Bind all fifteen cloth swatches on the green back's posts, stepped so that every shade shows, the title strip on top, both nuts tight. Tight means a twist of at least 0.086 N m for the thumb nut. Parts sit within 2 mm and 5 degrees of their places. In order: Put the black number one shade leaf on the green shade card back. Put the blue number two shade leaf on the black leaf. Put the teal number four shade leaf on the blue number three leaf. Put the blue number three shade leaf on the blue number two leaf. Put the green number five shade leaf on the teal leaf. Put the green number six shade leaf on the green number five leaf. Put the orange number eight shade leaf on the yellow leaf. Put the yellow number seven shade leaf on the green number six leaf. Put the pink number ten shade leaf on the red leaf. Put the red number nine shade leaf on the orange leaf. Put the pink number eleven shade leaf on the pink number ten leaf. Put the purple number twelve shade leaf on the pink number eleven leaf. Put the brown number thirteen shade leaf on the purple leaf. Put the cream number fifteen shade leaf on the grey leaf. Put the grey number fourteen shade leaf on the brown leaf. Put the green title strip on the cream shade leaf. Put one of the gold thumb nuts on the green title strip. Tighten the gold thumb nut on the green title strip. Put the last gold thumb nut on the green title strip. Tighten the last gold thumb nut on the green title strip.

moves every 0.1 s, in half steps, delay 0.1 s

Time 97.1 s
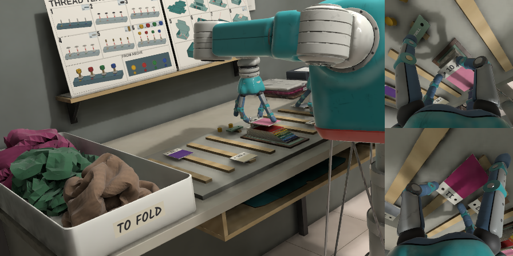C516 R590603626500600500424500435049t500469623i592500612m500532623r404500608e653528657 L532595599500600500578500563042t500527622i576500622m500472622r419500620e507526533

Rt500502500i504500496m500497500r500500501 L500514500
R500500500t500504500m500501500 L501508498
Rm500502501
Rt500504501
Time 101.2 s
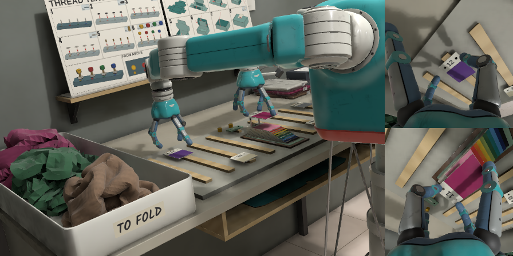C516 R532588598500600500424500435042t500474623i578500621m500529623r425500621e592530640 L468599578500600500577500564058t500535623i596500609m500465623r405500610e487530509

L503498500
hold
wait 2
R500500500 L504500498
R500502500500502500500 L503506497
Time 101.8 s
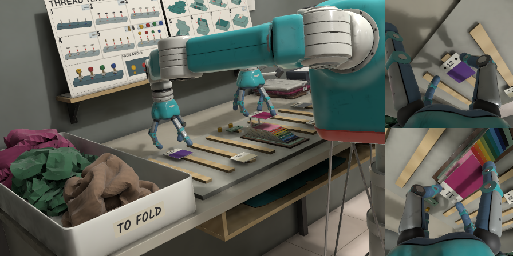C516 R532588598500600500424500435042t500474623i578500621m500529623r425500621e592530640 L468599578500600500577500564058t500535623i596500609m500465623r405500610e487530510

R501504498 L501508496
R501506498 L503508497
R503506497 L504506498
R501504496 L503506497
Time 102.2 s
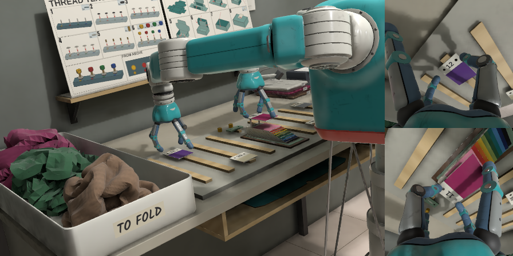C516 R532590598500600500424500435042t500474623i578500621m500529623r425500621e592531640 L468602578500600500577500564058t500535623i596500609m500465623r405500610e487531509

R501504498 L503506497
R503504503 L501508498
R502502504
R497500500 L501502498
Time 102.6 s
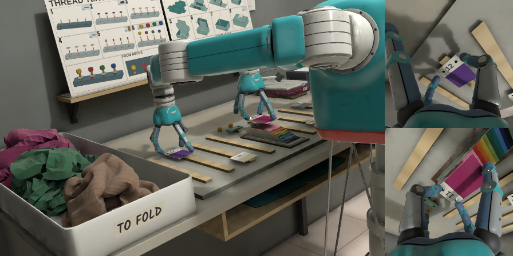C516 R532591599500600500424500435042t500474623i578500621m500529623r425500621e592532640 L469604577500600500577500564058t500535623i596500609m500465623r405500610e487532509

R500500497
R505500497
R504502498
hold
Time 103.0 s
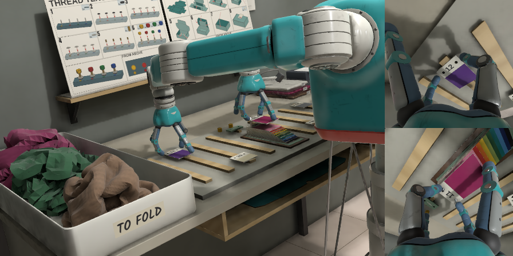C516 R532592598500600500424500435042t500474623i578500621m500529623r425500621e592533640 L469604577500600500577500564058t500535623i596500609m500465623r405500610e487532509

R498500499
hold
hold
hold
R501506498 L501498498t500492500m500507500
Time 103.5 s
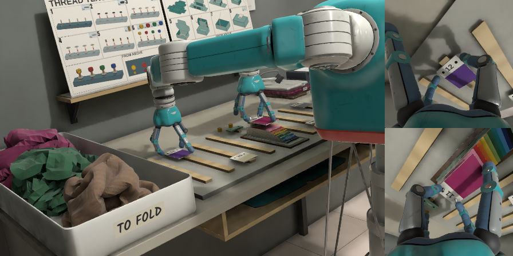C516 R532592598500600500424500435042t500474623i578500621m500529623r425500621e592533640 L469604577500600500577500564058t500535623i596500609m500465623r405500610e487532509

R503514500e498502499 L500500500t500495500m500504500r499500499
R503516500 Lt500495499i499500501m500507499
R501512498 L501498498t500497500i500500499m500502500
R501508498 Lt500495500m500499500r498500498
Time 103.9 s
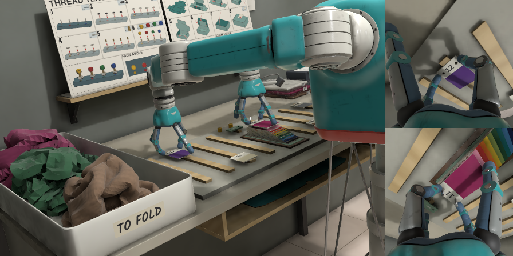C516 R532596598500600500424500435042t500474623i578500621m500529623r425500621e592534639 L468604577500600500577500564047t500530623i596500609m500469623r406500610e487533509

L501500498
Lt500499500m500502500
Lt500494498i501500499m500511498r499500499
Lt500489495i499500501m500519494r502500502
Lt500487494i496500503m500521492r505500504
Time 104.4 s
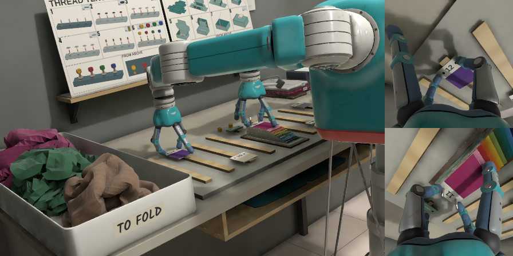C516 R532596598500600500424500435042t500474623i578500621m500529623r425500621e592534639 L468604577500600500577500564042t500526623i592500613m500471623r407500612e487533509

Li495500504r506500504
Li495500504r506500504
Li495500503r506500504
Rt500508497i504500497m500486495r495500498 Li497500502r506500504
Rt500499500i512500492m500497499r485500492
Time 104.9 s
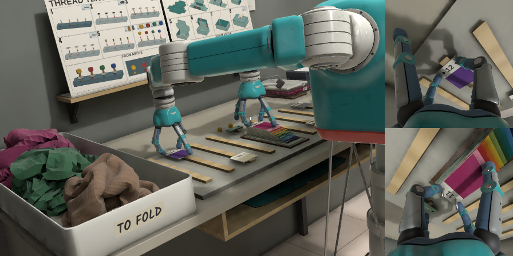C516 R532596598500600500424500435042t500474623i578500621m500529623r425500621e592534640 L468604577500600500577500564042t500526623i586500617m500471623r414500617e487533509

Rt500492500i513500492m500506500r485500491 Li496500502r505500503
Rt500491500i513500491m500507500r486500490
Ri509500493m500508501r490500493
Rm500504500r494500496 Li496500502r502500501
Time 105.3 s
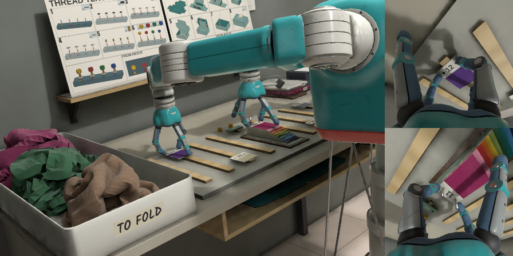C516 R532596598500600500424500435053t500466623i593500612m500533623r409500612e592534639 L468604577500600500577500564042t500526623i582500619m500471623r420500620e487533509

Rr497500498
Ri503500497r499500499 L501498498i496500502
L504480498
R501496498 L512462502
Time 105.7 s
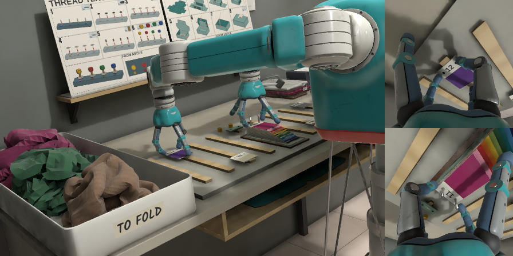C516 R532596598500600500424500435058t500464623i594500610m500535623r405500609e592534639 L468604577500600500577500564042t500526623i578500621m500471623r421500621e487532509

R501486498i503500497r497500498 L539450512i498500501r501500501
R501474498 L570450522
R501460498r498500498 L589458530
R507454501 L598468532r498500499
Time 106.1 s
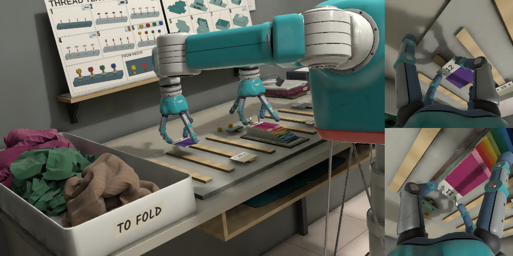C516 R532594598500600500424500435058t500464623i594500610m500536623r404500609e592533640 L476595580500600500577500564042t500526623i576500622m500471623r421500621e487527509

R532456506 L601474532
R558464512 L601474532
R578484518 L600474533i499500500r498500498
R591504521 L601476535
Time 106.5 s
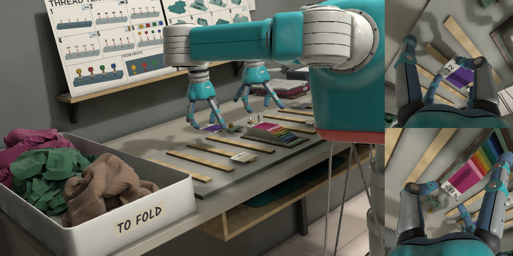C516 R541585600500600501424500435058t500464623i594500610m500536623r404500608e600528646 L500589588500600500577500564042t500526623i576500622m500471623r419500620e492523518

R594514521 L600482533500502500500
R594518521 L601488532r503500501
R593522520 L597492531r505500502
R593524520 L586496527
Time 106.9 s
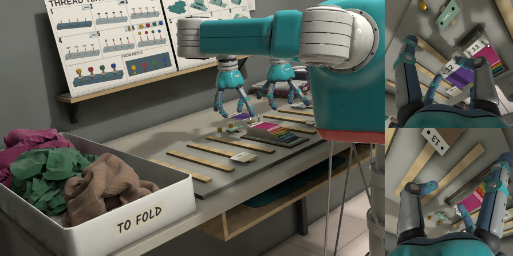C516 R561588605499600500424500435058t500464623i594500610m500536623r404500608e618529654 L522586596500600500578500563042t500526623i575500622m500471623r420500620e502521529

R584524518 L556508518501500498500
R573526516 L526520509
R545526509 L509516502
R520524504
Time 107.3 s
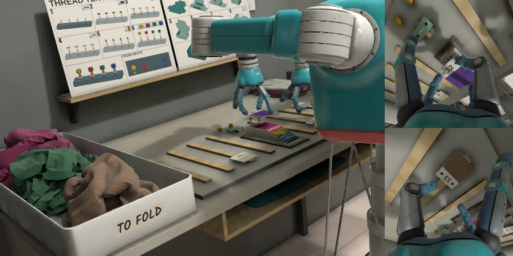C516 R578595609499600500424500435058t500464623i594500610m500536623r404500608e632531657 L532589599500600500578500563042t500526623i575500622m500471623r423500621e506523532

R506516499
R501508498
R500502500
hold
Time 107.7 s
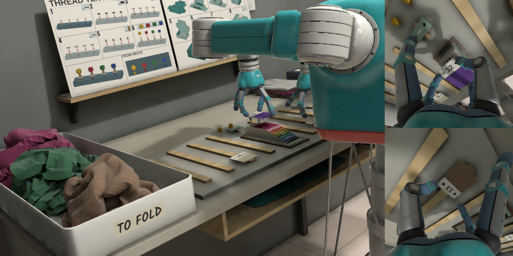C516 R579598609500600500424500435058t500464623i594500610m500536623r404500608e633533657 L533589599500600500578500563042t500526623i575500622m500471623r424500621e506523532

hold
R501498498
hold
L500500500
hold
L503504500499498502500
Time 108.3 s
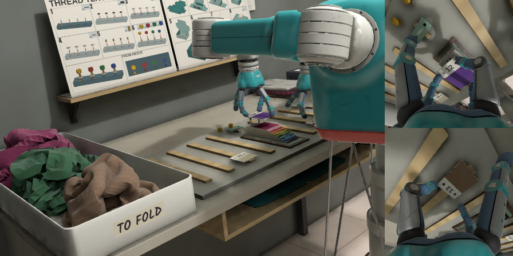C516 R579598610500600500424500435058t500464623i594500610m500536623r404500608e633533657 L532589599500600500578500563042t500526623i575500622m500471623r424500621e506524532

L501506498
L501506496500500500500
L500504497
L502504501
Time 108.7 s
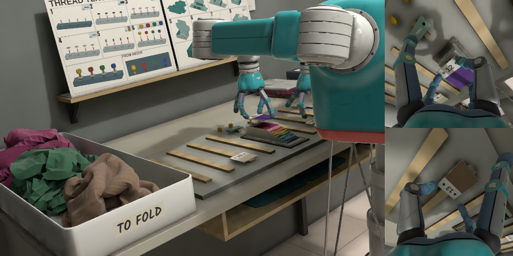C516 R579598610500600500424500435058t500464623i594500610m500536623r404500608e633533657 L532591599500600500577500564042t500526623i575500622m500471623r424500621e506524533

L503504503
L502502501
L498502499
L500500497
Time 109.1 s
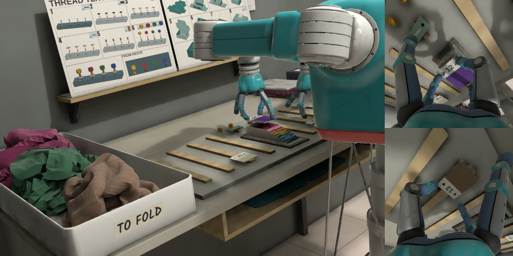C516 R579598609500600500424500435058t500464623i594500610m500536623r404500608e633533657 L533592600500600500577500563042t500526622i575500622m500471623r424500621e507525533

L503502497
hold
L501500498
hold
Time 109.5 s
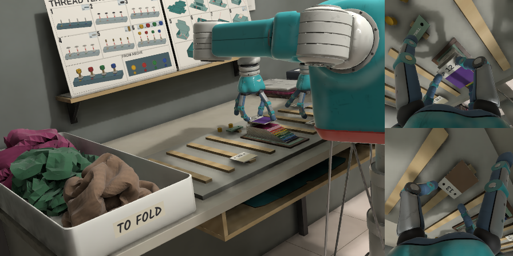C516 R579598610500600500424500435058t500464623i594500610m500536623r404500608e633533657 L533593599500600500577500564042t500526622i575500622m500471623r424500621e507525533

L500498500
hold
hold
R501504498e500500500 L501504498
R501512498e500504500 L501512498
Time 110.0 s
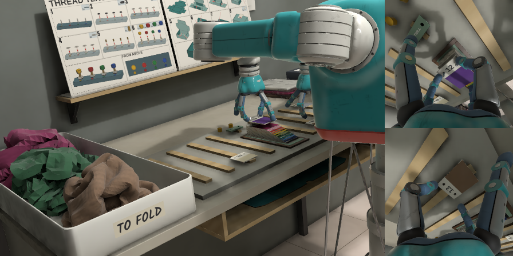C516 R579599610500600500424500435058t500464623i594500610m500536623r404500608e633533657 L533593599500600500577500564042t500526622i575500622m500471623r424500621e507526533

R501512498e500508500 L501514498
R501510498e500508500 L501512498
R501510498e500506500
R501510498 L501500498
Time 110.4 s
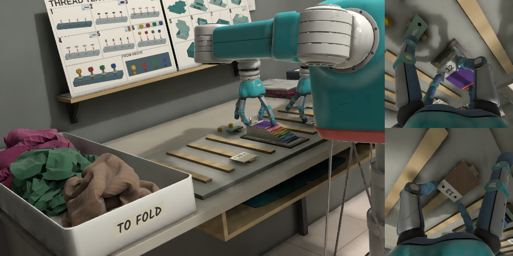C516 R579602609500600500424500435058t500464623i594500610m500536623r404500608e632534657 L533596599500600500577500564042t500526622i575500622m500471623r424500621e507527533

R501506498
hold
R501498498
hold
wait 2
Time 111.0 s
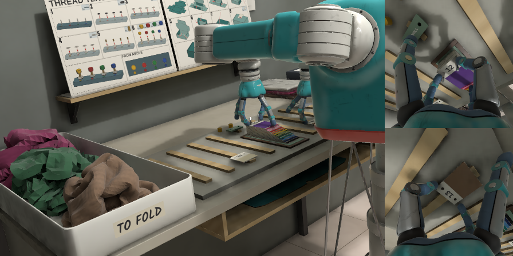C516 R579603609500600500424500435058t500464623i594500610m500536623r404500608e632535657 L533596599500600500577500564042t500526623i575500622m500471623r424500621e507527533

hold
R502500501t500508500i502500498m500492500 Lt500489496i502500499m500518494r499500500
Rt500511500m500489500 Lt500497498i510500495m500509497r492500496
R503500500t500508500m500492500 Lt500506500i514500492m500498500r485500491
Rt500504499i502500498m500493498r501500501 L500496500t500509501i516500490m500494501r486500491
Rt500506498i500500499m500489497r505500504 L502488501t500509501i513500491m500492501r489500492
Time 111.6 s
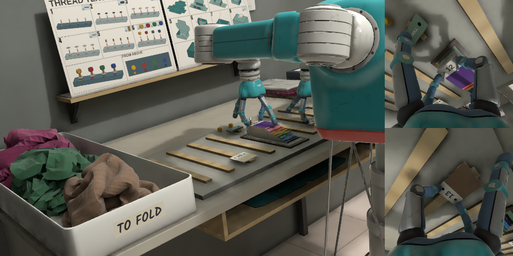C516 R579603609500600500424500435042t500473623i594500611m500528623r404500609e633535657 L532596599500600500577500563047t500530623i587500615m500470623r412500615e507527533

Rt500507497i498500501m500488496 L503476500t500505501r493500494
Rt500508498i498500502m500487496r505500504 L501462498i505500496m500497500r495500496
Rt500509497i498500501m500485495r505500504 L499456494r497500498
Rt500510497i499500501m500484495r505500504 L490458468
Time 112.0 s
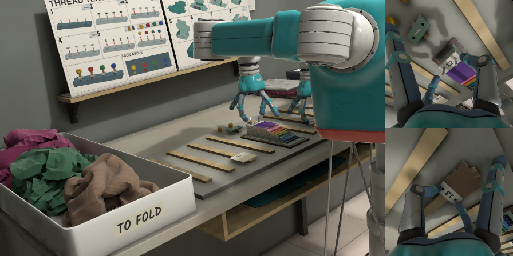C516 R579603609500600500424500435042t500473623i589500615m500528623r409500613e633535657 L532590599500600500577500564058t500535623i596500609m500464623r405500609e506523532

Rt500511496i499500501m500483494r506500504 L480466439r499500500
Rt500512496i499500501m500481493r506500504 L472484417
Rt500513495m500480492r506500504 L470504408
Ri498500501r506500503 L470514405e443490424
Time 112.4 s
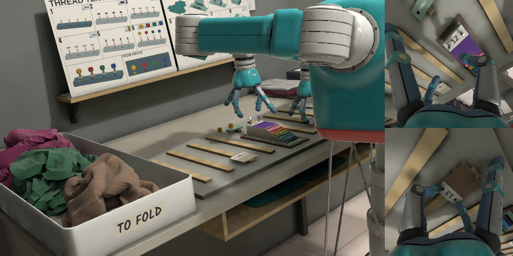C516 R579603609500600500424500435042t500473623i587500616m500528623r415500617e633535657 L528586585500600501577500564058t500535623i596500609m500464623r404500609e497520523

L470518405r499500499e452492426
Ri498500501r504500502 L469520406e456500422
Ri496500502r505500502 L469522406e461508421
Ri495500503 L473524413
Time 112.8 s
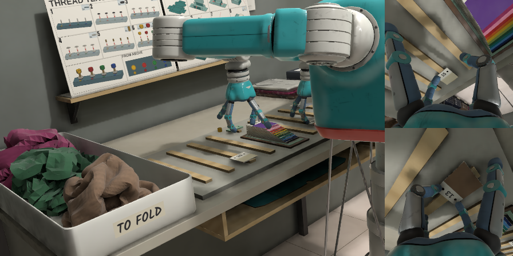C516 R579603609500600500424500435042t500473623i584500618m500528623r421500620e633535657 L520591562500600501577500563058t500535623i596500609m500464623r405500610e483519502

L476526423
Ri496500502 L484526453
L494526476
L499518492
